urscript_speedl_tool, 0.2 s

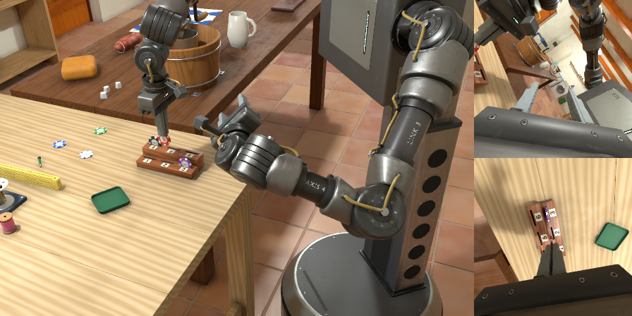R -218 653 1121, 0 100 0, -42 0 -91, 2. L -30 544 1023, -6 -1 100, 70 -71 4, 56. Camera 776, -2 55 83, 100 4 0

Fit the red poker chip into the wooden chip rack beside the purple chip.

speedl(in_tool([0.003, -0.003, 0.056, 0.00, 0.00, 0.00]), a=5) # right
rq_move(255) # right
speedl(in_tool([0.000, 0.000, 0.000, 0.00, 0.00, 0.00]), a=5) # left
rq_move(126) # left
